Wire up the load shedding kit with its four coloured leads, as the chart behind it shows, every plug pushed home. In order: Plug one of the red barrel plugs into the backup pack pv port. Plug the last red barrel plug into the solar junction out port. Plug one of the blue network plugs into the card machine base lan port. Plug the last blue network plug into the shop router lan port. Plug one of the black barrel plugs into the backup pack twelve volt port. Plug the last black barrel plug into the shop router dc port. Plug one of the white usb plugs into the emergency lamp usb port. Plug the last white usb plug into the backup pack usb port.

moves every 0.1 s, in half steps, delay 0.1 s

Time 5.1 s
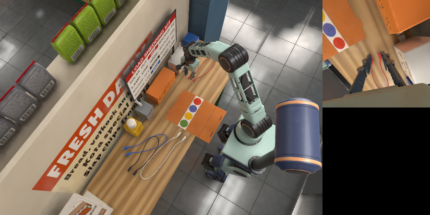C569 R519848437500600499427501568036e556717383

R507524525502496500500
R503510512
hold
R500500500
hold
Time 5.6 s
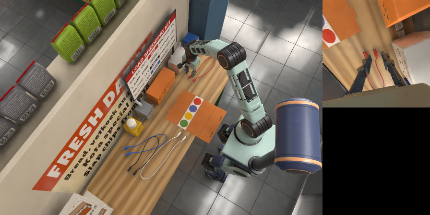C569 R520852442500600499425500566036e555721388

R500500498500500500486
R500504498
R500508500
R502516498
R502520498
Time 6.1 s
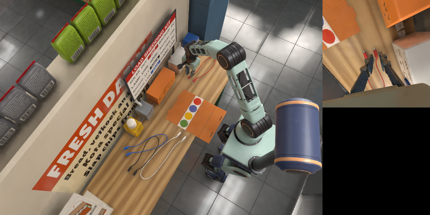C569 R520853442500600500425500566022e555722389

R502524498500500502500
R500526500
R500524500
R498518500500500500478
R500508500
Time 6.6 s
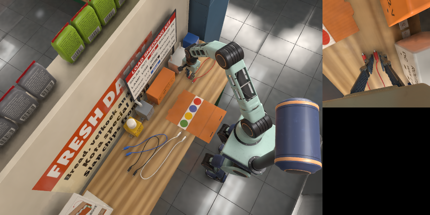C569 R521860442499600499425500566022e554725391

hold
hold
hold
R498494498
R495482494500504500500
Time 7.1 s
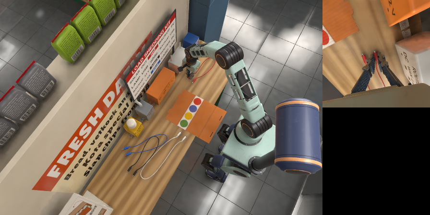C569 R521860442499600500425500566011e554725392

R490460483500514500500
R483446470500526500500
R470444449500542500500
R459452432500554498500
R454464423500558498500
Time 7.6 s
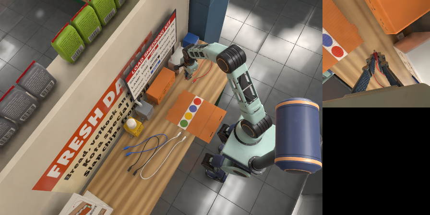C569 R516848433499600500443499583011e553718383

R451476419498560500500
R449488417498560500500e467488437
R445496415498560498500
R441502416498562498500
R439508422498562500500
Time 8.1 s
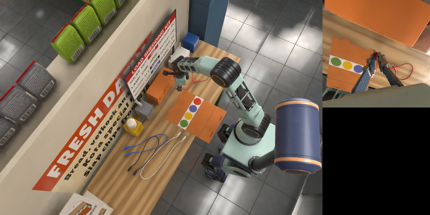C569 R500844409500600500502500600011e544713362

R436516426498560500500
R435522435500556500500
R434526447500550500500
R442526464500538500500
R458520482498522500500
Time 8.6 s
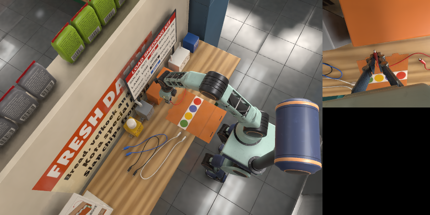C569 R484849394501600500546499589011e534717353

R475512495
R490504499500502502500
hold
R500500500
hold
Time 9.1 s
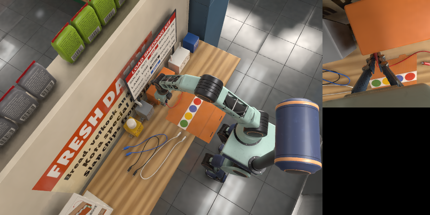C569 R480851392501600500552500585011e529721352

hold
hold
hold
hold
hold
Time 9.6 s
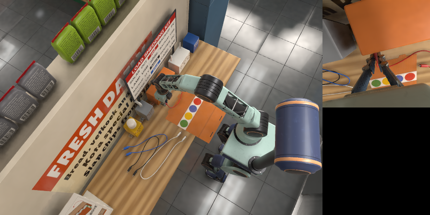C569 R480851392501600500552500585011e529721352

hold
hold
hold
hold
hold
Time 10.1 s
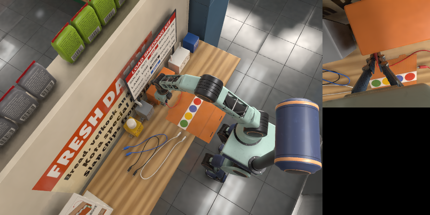C569 R480851392501600500552500585011e529721352

R499498510498502498500
R498498518498504496500
R498500516
R497500508
R494498505
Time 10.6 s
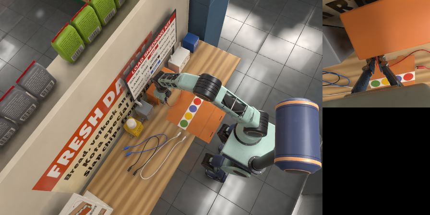C569 R479851395502600499553500585011e528722353

R492500505
R490500505
R489500507
R485500508
R483500510
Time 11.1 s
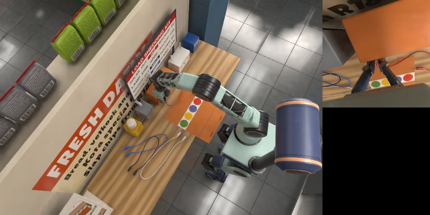C569 R478851396503600498553500585011e527724354

R481500512
R477500512
R477500512
R485500508
R490500505
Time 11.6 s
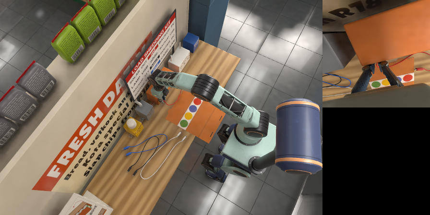C569 R476851397504600498553500584011e526725355

R496500502
R500500500
R502500498
hold
hold
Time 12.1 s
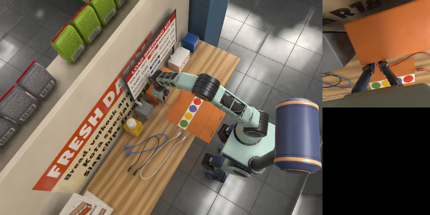C569 R476851397502600499553500585011e527724354

R502500498500500500513
hold
hold
hold
R502494500
R506486499
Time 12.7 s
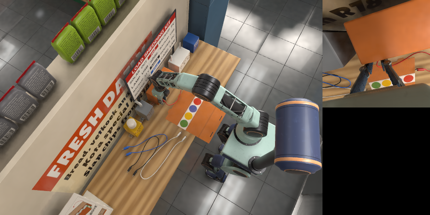C569 R477851396502600499553500585024e527723354

R518476500500494500500
R536466502500482500500
R557464510500464500497
R575470520500446500497
R584482529500436500500
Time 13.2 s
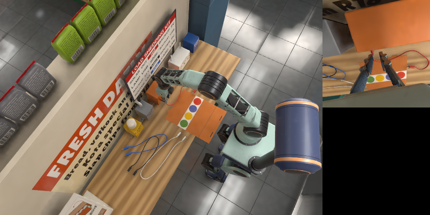C569 R484844397502600499541500591023e535717354

R588490535500432500500
R586498535500432500500
R587504539500430500500e547480527
R587512539500428500500e543486530
R582520537500430500500
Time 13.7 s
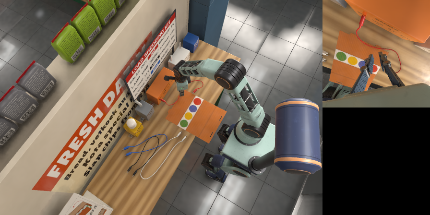C569 R508842406501600501479500598021e550708361

R578528536500434500500
R568536533500442500500
R551538525500456500500
R530530515500474500500
R515516506
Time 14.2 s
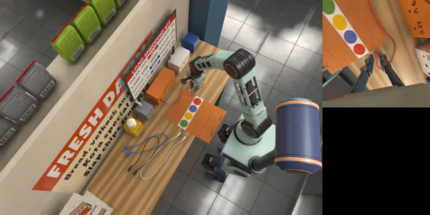C569 R527850415500600500430500572021e559709372

R506506501500498500500
hold
hold
hold
R498510500
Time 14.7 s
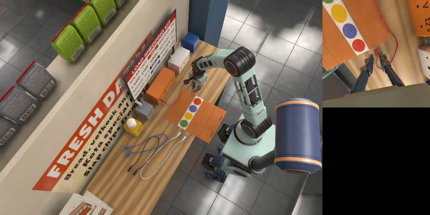C569 R529852416499600500427500568021e559710374

R498520500500498500500
R498530500498498500500
R498532500
R498528500
R498518500500500500479
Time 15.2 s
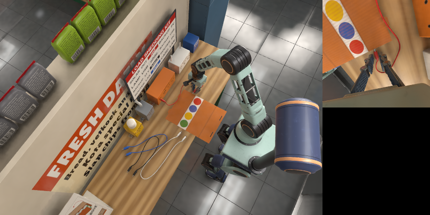C569 R528859416499600499426500568021e557713378

R500510500
hold
hold
hold
hold
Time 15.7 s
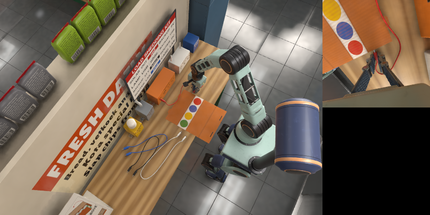C569 R528860416499600499426500568011e556714379

R500502498
R500492498
R495480494500502500500
R484458486500512500500
R473444473500524500500
R457440454500536500500
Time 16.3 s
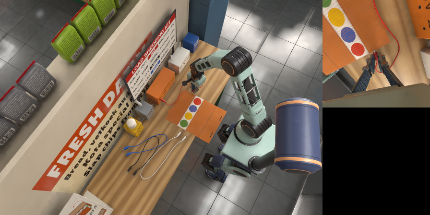C569 R526854414499600499431500572011e557712376

R443448442500546500500
R434460433500550498500
R428472427500552498500
R426484427500552498500e466500447
R424492428498552500500e461506452
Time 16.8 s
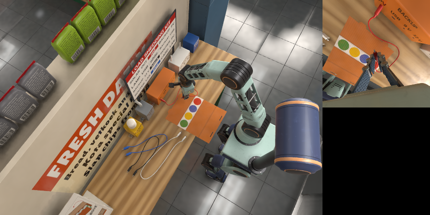C569 R507842395500600500473500596011e552706356

R420500428498552500500
R420504430500552500500
R418510432500552500500
R415514437498552500500
R416522445498552500500
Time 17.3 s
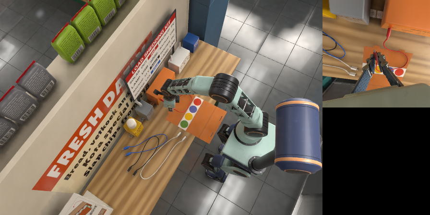C569 R488843378501600500517500599011e542709346

R415526453500548500500
R422528466500540502500
R436526481500528502500
R455520493498516502500
R476512499
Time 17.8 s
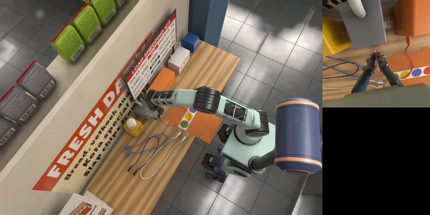C569 R467850368502600500551499586011e527721339

R490506501500502502500
hold
hold
hold
R497500508498502498500
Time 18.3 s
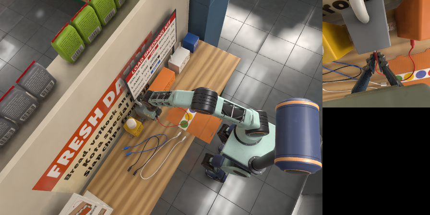C569 R465851368501600499552500585011e524723339

R494498517498502496500
R494500515
R495500507
R494500503
R492500503
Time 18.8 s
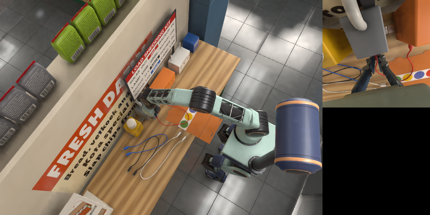C569 R464851371503600498553500585011e523725341

R490500505500502500500
R489500507
R485500510
R483502510
R479502512
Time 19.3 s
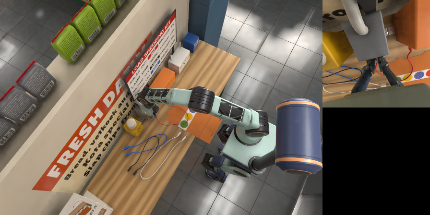C569 R462851372504600498554500584011e521727342

R477502514
hold
hold
R491500507
R496500502
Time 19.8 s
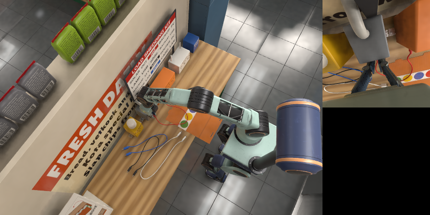C569 R461851372504600497554500584011e521728343

R500500500
R502500500
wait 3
R502500500
R504500500
hold
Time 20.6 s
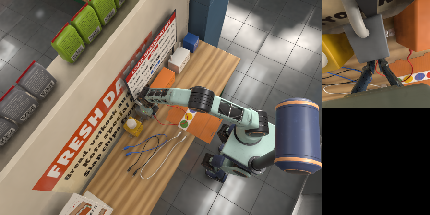C569 R461851372502600498554500584011e522726342

hold
R504500500500500498513
hold
R502500500500500500500
hold
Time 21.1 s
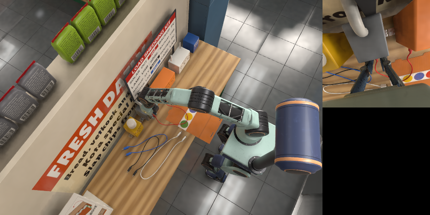C569 R462851372503600498554500584024e522726342

R500494498
R504486496
R504476481502496500494
R502466460506488497500
R493466432510478495500
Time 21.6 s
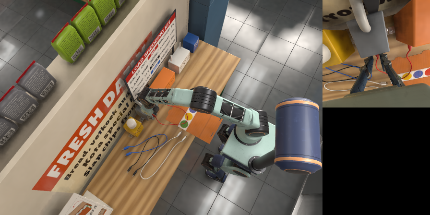C569 R462846368503600500550498587018e525723338

R484474411513468495500e506494429
R475484398517462494500
R469490395519458494500
R467498397520458496500
R463504397520456498500
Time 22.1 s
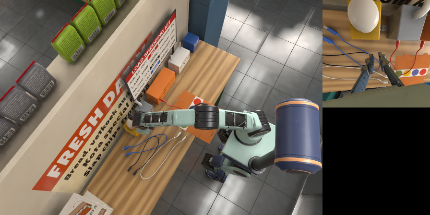C569 R456842342505598517517482597018e525724319

R457506396520456500500
R453510400520456502500
R446516405519456504500
R439524414519456506500
R432530433517460506500
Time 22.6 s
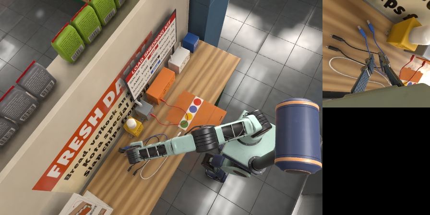C569 R442845316492593535477464591018e523735301

R431536455513466507500
R441532478509476505500
R457524495505486506500
R474514505502494504500
hold
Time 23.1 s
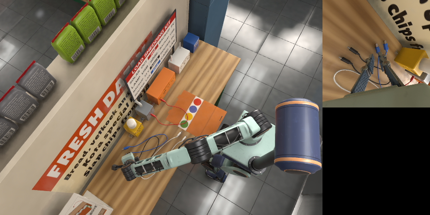C569 R428853309482590540462456581018e518748296

R498502502
hold
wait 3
R498500500
hold
hold
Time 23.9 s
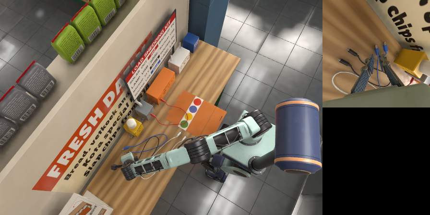C569 R428853310482590540462456581018e517748296

hold
R498508504502500502500
R497516506506500503500
R494522505509500505500
R494520503509498505500
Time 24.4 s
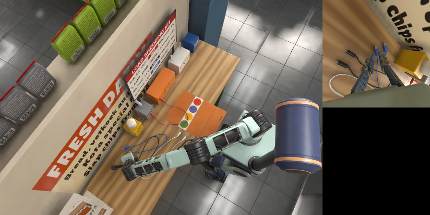C569 R427856311480588543463452580018e517751294

R496516504
R500514504
R499508506
R495504509
R493504513
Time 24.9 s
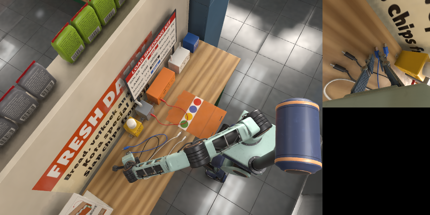C569 R427858312478587545463450578018e517753293

R493506511
R495508511
R497508508498500498500
R497506508487500493500
R497504506474500487496
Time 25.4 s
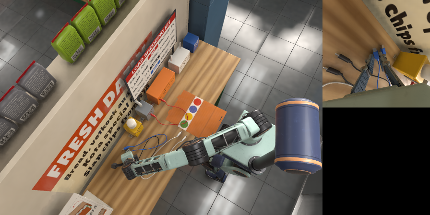C569 R425859315479587544463451579019e516753295

R497504506468500485500
R497502506466500486500
R498502504466500486500
R497504506468500485500
R497506508468500485500
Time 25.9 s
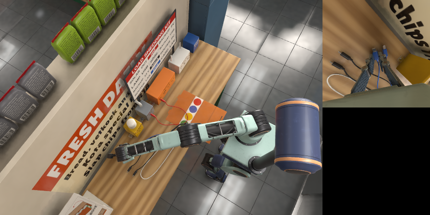C569 R425859316492598517458481589016e510751313

R497506506470500487500
R498504504481500492500
hold
hold
R500502500502500500492
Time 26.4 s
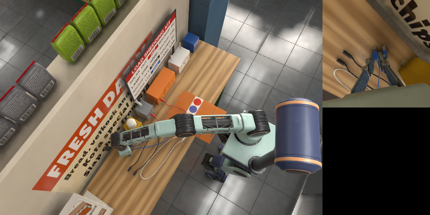C569 R424860317500600499458500591016e506756325

R500502500500500500492
R500502500500500500492
hold
hold
hold
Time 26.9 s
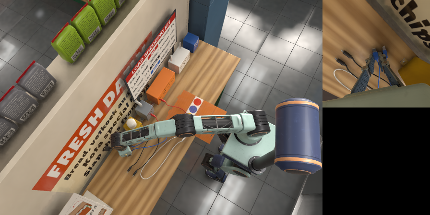C569 R424860317500600500458500591015e506756325

R500496500
R502486500
R502468500500502502500
R502454500498506504500
R502436500498508504500
R504422502498510504500
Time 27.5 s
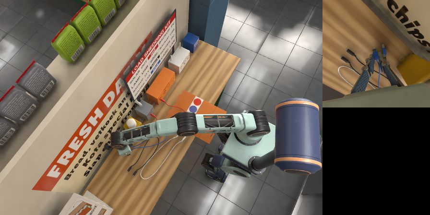C569 R425850317497600499461500592015e509748325

R504406502496512504500
R506398501497512506500e534438496
R506392501497514506500
R508392499499514506500
R506390501499514506500
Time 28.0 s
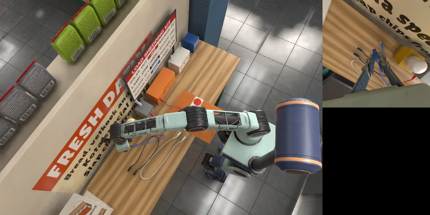C569 R426826318491600497471500596015e516735325

R506394501499514506500
R506394501499514508500
R506394501499514508500
R506390501497512510500
R506394501497510510500
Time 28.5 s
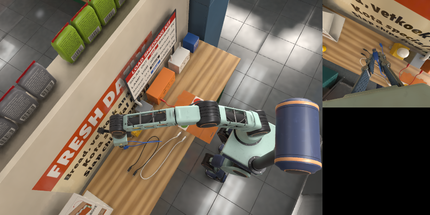C569 R427796318483598498484500599015e526722325

R506394501497508512500
R506394501499506514500
R508392503500504516500
R508392501498502518500
R508390501498500520500
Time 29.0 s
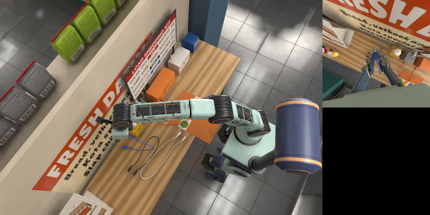C569 R429767318469595497490500600015e537712326

R508392501498500520500
R508394501498500520500
R508394501498500520500
R512396499498498518500
R514400499498498518500
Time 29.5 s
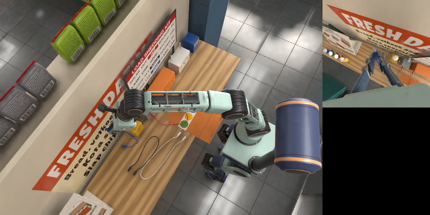C569 R431737319452587495490500600015e548705328

R516402496498498518500
R519404492498498516500
R519414490498498514500
R519428490497498512500
R517442490499498512500
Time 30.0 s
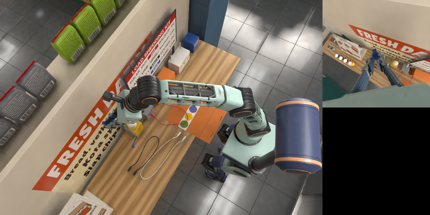C569 R436712317439579493488500599015e553702329

R515452492499498508500
R509468493498500504500
R506482497500500504500
R502492498
hold
